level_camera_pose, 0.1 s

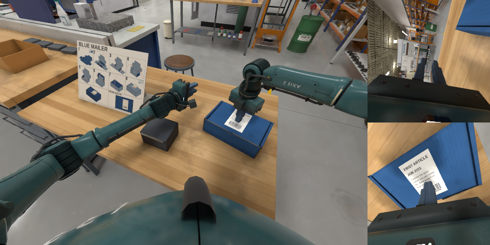R 225 432 424, 1 100 0, 61 -1 -79, 0. L 44 360 538, 60 15 78, -10 99 -11, 18. Base. Head 4 47. Camera 530, 0 73 68, 100 0 0
R556608356501600500561499421000 L511590385560515578490599489018 B500500500 E500500

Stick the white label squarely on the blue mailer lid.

R553609352501600500561499421000 L511590384560515578490599489018
